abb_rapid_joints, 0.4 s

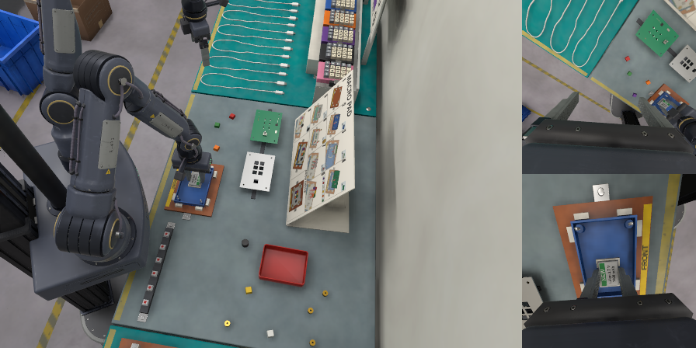R joints -61 61 -33 114 32 26 130, 342 11 827, 0 0 -100, -86 51 0, 33. L joints -7 20 -14 88 -16 71 -1, 472 303 1068, 0 0 -100, 0 -100 0, 110. Torso joints 538. Base. Camera 269 -674 1912, 21 49 -85, 93 -37 2
T_ROB_R: MoveAbsJ [-61.3,61.5,-33.4,114.4,32.2,26.3,129.6], vmax, fine, tool0;
T_ROB_R: g_MoveTo 33.0;
T_ROB_L: MoveAbsJ [-7.5,20.0,-14.5,87.8,-15.9,71.3,-1.1], vmax, fine, tool0;
T_ROB_L: g_MoveTo 110.0;
Set_torso [538.0];
Set_base [0.0,0.0,0.0];

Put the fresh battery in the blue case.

T_ROB_R: MoveAbsJ [-61.2,61.7,-33.4,114.3,32.3,26.3,129.6], vmax, fine, tool0;
T_ROB_R: g_MoveTo 48.8;
Set_base [0.1,-0.1,0.0];
